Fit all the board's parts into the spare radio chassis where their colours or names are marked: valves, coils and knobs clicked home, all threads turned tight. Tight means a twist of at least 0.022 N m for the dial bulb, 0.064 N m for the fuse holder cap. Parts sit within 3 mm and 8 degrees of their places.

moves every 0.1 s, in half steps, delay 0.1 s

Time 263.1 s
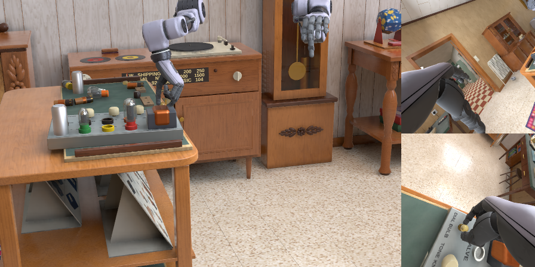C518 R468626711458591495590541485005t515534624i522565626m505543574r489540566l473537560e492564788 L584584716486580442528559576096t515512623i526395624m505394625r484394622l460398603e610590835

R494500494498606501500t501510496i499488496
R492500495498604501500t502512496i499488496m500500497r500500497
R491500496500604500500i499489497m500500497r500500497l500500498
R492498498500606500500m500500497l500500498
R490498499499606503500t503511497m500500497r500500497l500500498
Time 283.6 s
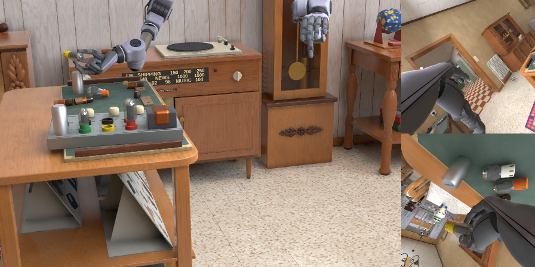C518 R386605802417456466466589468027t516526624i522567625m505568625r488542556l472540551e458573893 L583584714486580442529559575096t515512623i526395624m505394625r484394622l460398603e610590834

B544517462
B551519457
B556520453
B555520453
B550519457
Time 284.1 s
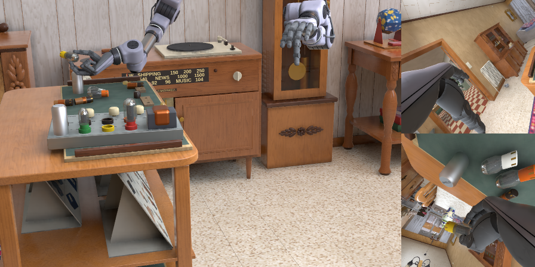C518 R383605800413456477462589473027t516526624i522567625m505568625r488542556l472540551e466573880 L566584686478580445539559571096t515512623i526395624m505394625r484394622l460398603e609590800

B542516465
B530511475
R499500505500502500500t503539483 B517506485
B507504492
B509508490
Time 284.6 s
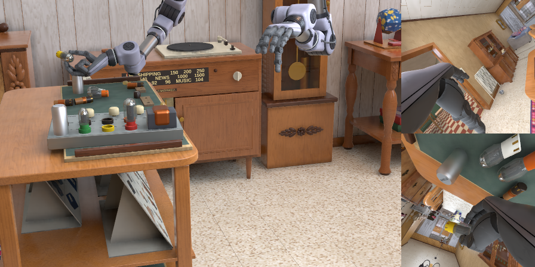C518 R379605798411456488459588477027t515526624i522567625m505568625r488542556l472540551e472573868 L547584663472580448547559565096t515512623i526395624m505394625r484394622l460398603e604591772

B519516479
B531524467
B541531458
B545535454
B546536452
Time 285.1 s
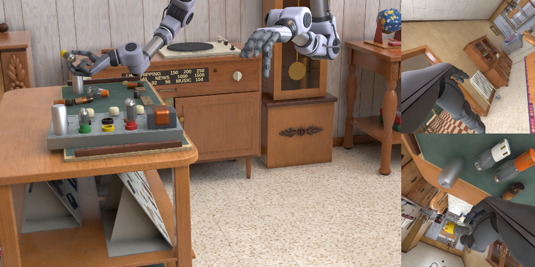C518 R382605799410456497457589481027t513526624i522566625m505568625r488542556l472540551e480573859 L536584648467580450553559561096t515512623i526395624m505394625r484394622l460398603e603590751

B544533455
B540530459
B531524468
Rt507539483i499482494 B519515479
B507505492
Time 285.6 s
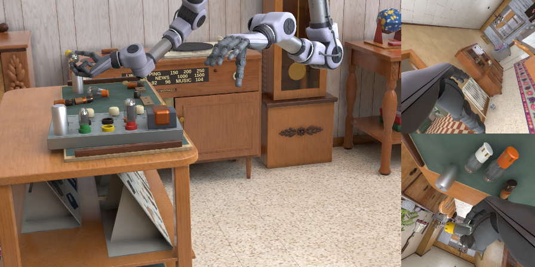C518 R386605796411456512455588488027t513526624i522566625m505569625r488542556l472540551e492573841 L513584622459580457562559551096t515512623i526395624m505394625r484394622l460398603e596591714

hold
hold
hold
hold
hold
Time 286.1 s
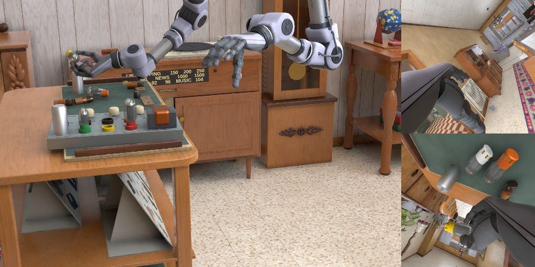C518 R386605797411456512455588489027t514526624i522567625m505568625r488542556l472540551e493573839 L512584622459580457563559551096t515512623i526395624m505394625r484394622l460398603e595590712

R505498485496498493500
R512498467493496485500
R522498444490492476500
R529496428487488468500
R531496420485486464500
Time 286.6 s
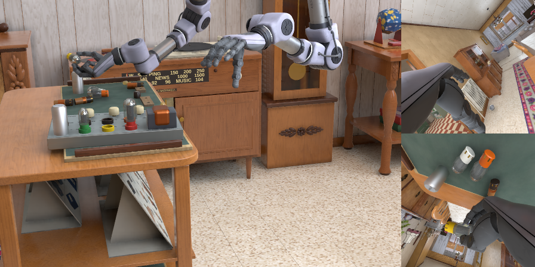C518 R389605788405470511468593482027t515526624i522567625m505568625r488542556l472540551e497575837 L512584622459580457563559551096t515512623i526395624m505394625r484394622l460398603e595590712

R531496416484484463500
R534496409484482458500
R537496403484480454500
R537496395483476452500
R538496390481472450500
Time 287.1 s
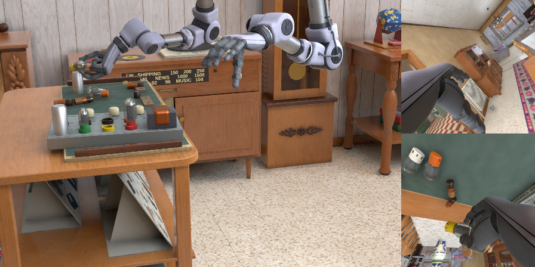C518 R398606763400509496509593465027t515526624i522567625m505568625r488542556l472540551e505584822 L512584622459580457563559551096t515512623i526395624m505394625r484394622l460398603e595590712

R537494391481470450500
R537496391483468449500
R534498390484466451500
R534498390484464451500
R534500390486462450500
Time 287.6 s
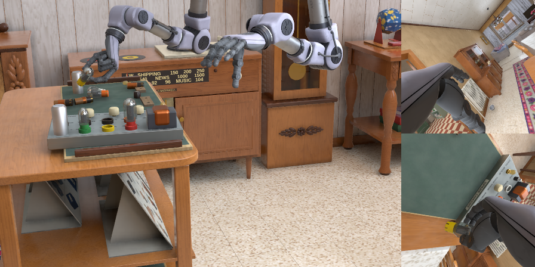C518 R409606731419546464558571461027t515526624i522567625m505568625r488542556l472540551e495590803 L512584622459580457563559551096t515512623i526395624m505394625r484394622l460398603e595590712

R532502391487462452500
R532502394488460453500
R532502391488458453500
R529504393487458456500
R528506392487456456500
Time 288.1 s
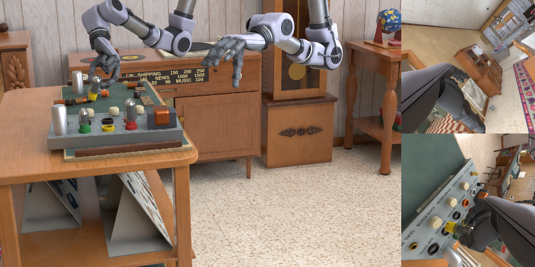C518 R420606700464565433592535484027t515526624i522567625m505568625r488542556l472540551e478589781 L512584622459580457563559551096t515512623i526395624m505394625r484394622l460398603e595590712

R525506396489458460500
R525508403492460463500
R523518423492466472500
R517528443495476480500
R509536469498486489500
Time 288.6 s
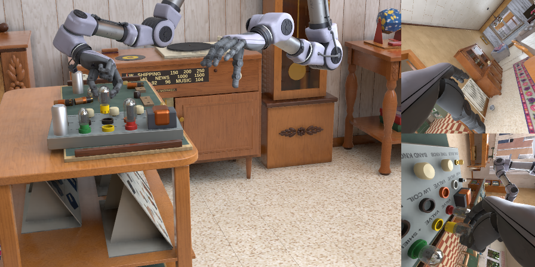C518 R429609673512562422598503518027t515526624i522567625m505568625r488542556l472540551e463576754 L512584622459580457563559551096t515512623i526395624m505394625r484394622l460398603e595590712

R503536489
R502524499
R501508502500500500500
hold
hold
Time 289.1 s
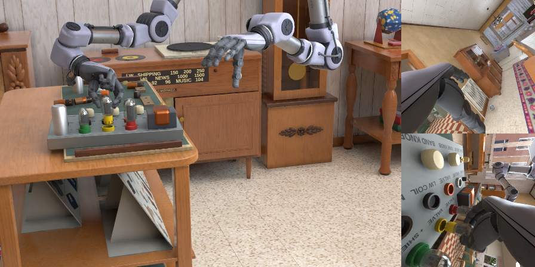C518 R430615671518561423598500522027t515526624i522567625m505568625r488542556l472540551e461572748 L512584622459580457563559551096t515512623i526395624m505394625r484394622l460398603e595590712

R498506501502500503500
R497512502503500505500
hold
Rt506539483m500479491
hold
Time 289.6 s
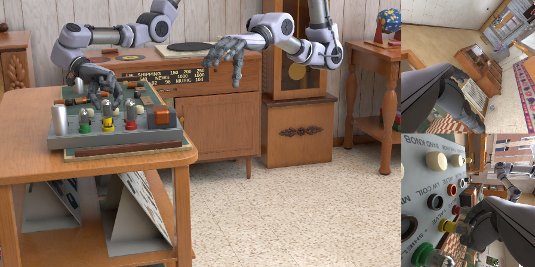C518 R430617671516562423597502522027t515526624i522567625m505568625r488542556l472540551e461571748 L512584622459580457563559551096t515512623i526395624m505394625r484394622l460398603e595590712

hold
R500510500
R499518498
hold
R500502500
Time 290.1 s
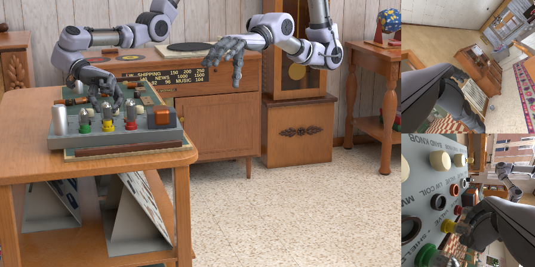C518 R430619671516562423597502522027t515526624i522567625m505568625r488542556l472540551e460571747 L512584622459580457563559551096t515512623i526395624m505394625r484394622l460398603e595590712

hold
hold
R500506500
R500514500
R501516502
R502516503
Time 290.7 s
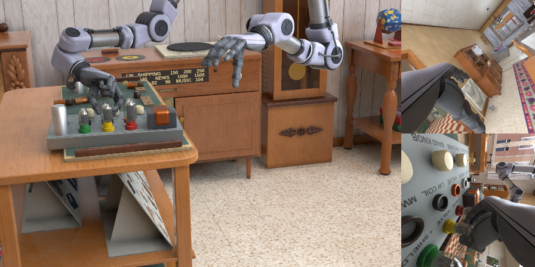C518 R430620671516562423597502522027t515526624i522567625m505568625r488542556l472540551e460571747 L512584622459580457563559551096t515512623i526395624m505394625r484394622l460398603e595590712

R504522507
R503528510
hold
Rt506539483i498481494m500480492
hold
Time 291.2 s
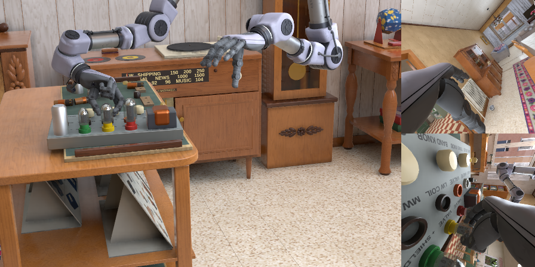C518 R430621671517561422597502522027t513526624i522567625m505569625r488542556l472540551e460571748 L512584622459580457563559551096t515512623i526395624m505394625r484394622l460398603e595590712

R504522507
R503514505
R502506503
R500498500
R499492498
R499492498
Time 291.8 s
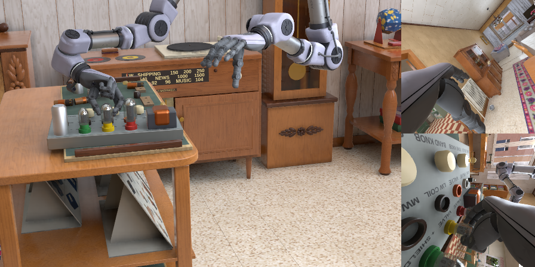C518 R430621671517562423598501522027t512526624i522566625m505569625r488542556l472540551e460571747 L512584622459580457563559551096t515512623i526395624m505394625r484394622l460398603e595591712

Rt505535486i499483494m500482492
R499494498t506539483i498481493m500480491
Rt505539483
Rt504530489i499486495m500484494
R499498498t501511498i500495499m500495499
R498500501t500499500i500501500m500501500
hold
R500502500i500501500
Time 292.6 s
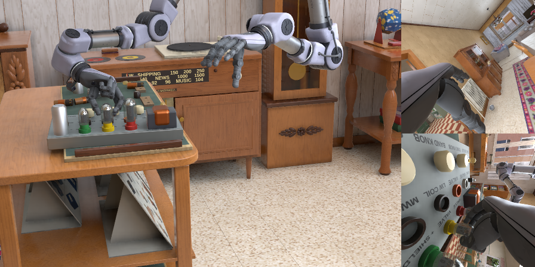C518 R430621671516562423597502522029t513524624i522567625m505570626r488542556l472540551e460571747 L512584622459580457563559551096t515512623i526395624m505394625r484394622l460398603e595590712

R500502500t500500499m500500499
R500498500t500498500i500502500m500502500
R500484500t500493500i501507500m500507500r500499503l500499502
R500466500t501493501i501509500m500507500r500499505l500499504
R498448501t501496501i501506500m500504500r500499505l500499504
R499438503t501499500i500501500r500499506l500499505
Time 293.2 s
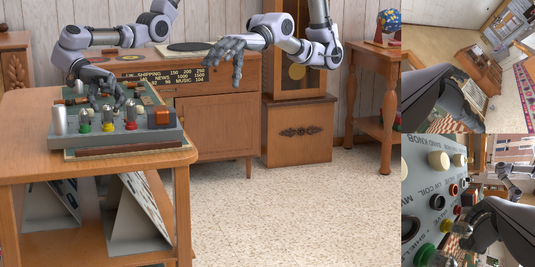C518 R430617671516562423598502522042t514518624i523575625m505576626r488542559l472539553e461571748 L512584622459580457563559551096t515512623i526395624m505394625r484394622l460398603e595590712

R496432509502502499500t501497500i500502500m500503500r500499505l500499504
R493438523505506497500t501495500i500504500m500504500r500499504l500499504
R484452547510510494500
R478472572515516491500
R470488593520522488500
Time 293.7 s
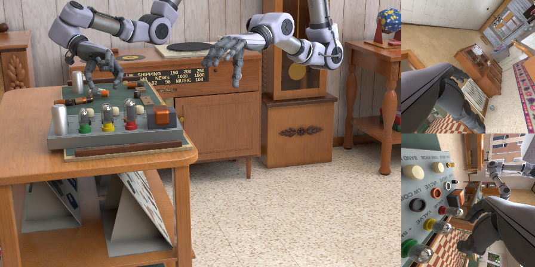C518 R428601676514565426598499518052t515513625i523580625m505581626r489540565l473538559e460574753 L512584622459580457563559551096t515512623i526395624m505394625r484394622l460398603e595590712

R466500605521524485500
R463504612522526482500
R463506612520526483500
R463506612520528483500
R463506609520528483500
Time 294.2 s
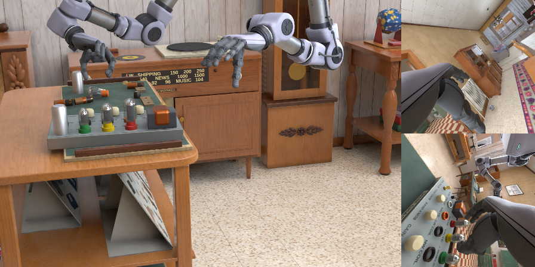C518 R419600705507578437599485493054t515512625i524581625m505581626r489540566l473538559e453577781 L512584622459580457563559551096t515512623i526395624m505394625r484394622l460398603e596590711

R463506612521528485500
R463504609520528488500
R462504610520528488500
R463504609519528489500
R463506612520528490500
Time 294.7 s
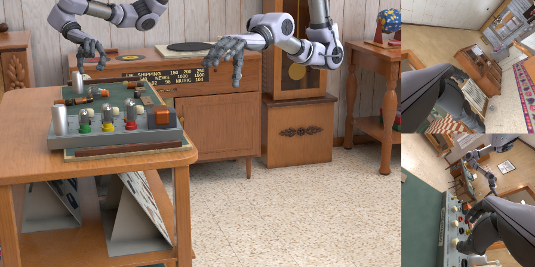C518 R409601736504588452590476463054t515512625i524581625m505581626r489540566l473538559e448567811 L512584622459580457563559551096t515512623i526395624m505394625r484394622l460398603e596590711

R463506612520528490500
R462506607520528490500
R463504609520528490500
R465504608519528493500
R463506609520528495500
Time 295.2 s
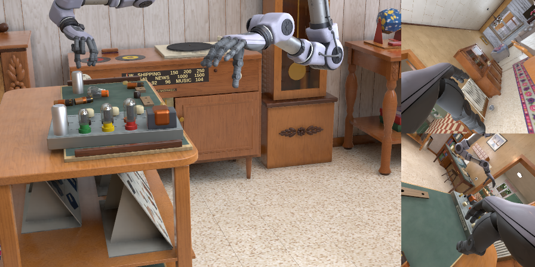C518 R399603766502595469574478437054t515512625i524581625m505581626r489540566l473538559e445548834 L512584622459580457563559551096t515512623i526395624m505394625r484394622l460398603e596590711

R463506609518528496500
R463506609518528496500
R462504610520526497500
R464504606518526499500
R464506606518526499500
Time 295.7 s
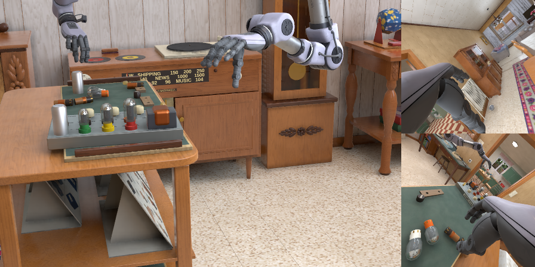C518 R389605797500599486554488417054t515512625i524581625m505581626r489540566l473538559e444531843 L512584622459580457563559551096t515512623i526395624m505394625r484394622l460398603e595590711

R465508601518524499500
R472518580513520499500
R482530558509514499500
R491538531506508499500
R496536509504502500500
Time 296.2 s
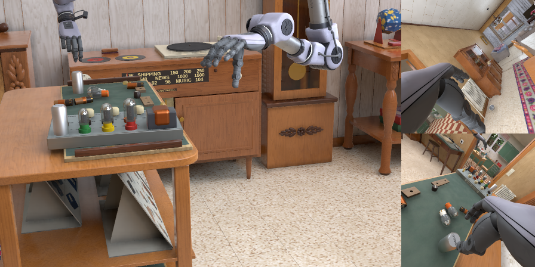C518 R381608821500600498536498407054t515512625i524581625m505581626r489540566l473538559e443532842 L512584622459580457563559551096t515512623i526395624m505394625r484394622l460398603e595590712

R497524499
hold
hold
hold
R500516500
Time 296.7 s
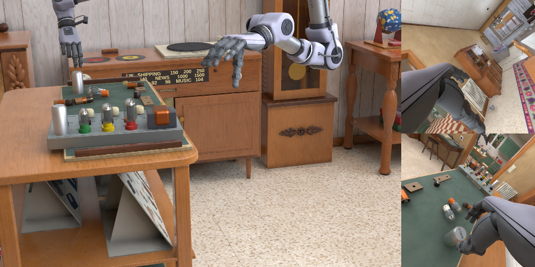C518 R380614823500600500534500406054t515512625i524581625m505581626r489540566l473538559e443538839 L512584622459580457563559551096t515512623i526395624m505394625r484394622l460398603e595590712

R500532500
R499542498
R497542499t500503500i500498500m500498500
R499534498t500506500i500495500m500495500
R499526498501500502500t500506500m500495500
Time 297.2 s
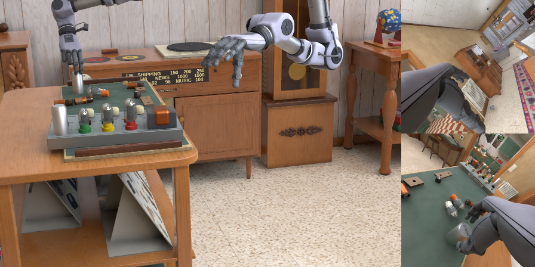C518 R380621823500600500534500406054t515512625i524581625m505581626r489540566l473538559e441545832 L512584622459580457563559551096t515512623i526395624m505394625r484394622l460398603e595590712

R500514500t500505500i500495500m500495500
Rt500504500i500495500m500495500
Rt500504500i500495500m500495500
Rt500504500i500495500m500494500
Rt500502500i500499500m500499500
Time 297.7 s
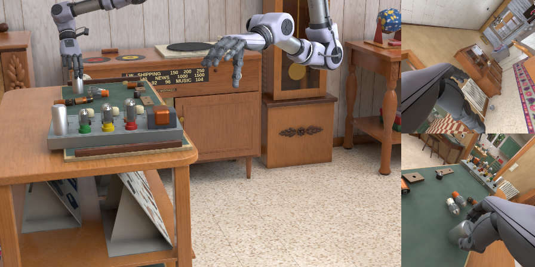C518 R380625823500600500534500406039t515519625i523573625m505574626r489540566l473538559e441547829 L512584622459580457563559551096t515512623i526395624m505394625r484394622l460398603e595590712

Rt500508498i500497499m500497498r500500499l500500499
Rt501514497i500495499m500495498r500500497l500500497
Rt501515497i500494499m500493498
R500498500t501515497i499492499m500492498r500500497
R500482500r500500497l500500498
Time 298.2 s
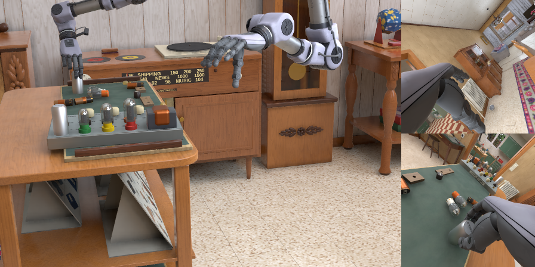C518 R380625823500600500534500406037t515521624i523572625m505573625r489540563l473538557e441547829 L512584622459580457563559551096t515512623i526395624m505394625r484394622l460398603e595590712

R498462501l500500498
R499442498r500500497l500500498
R503434489r500501497l500501498
R508436471
R511442449497498499500r500501498l500501498
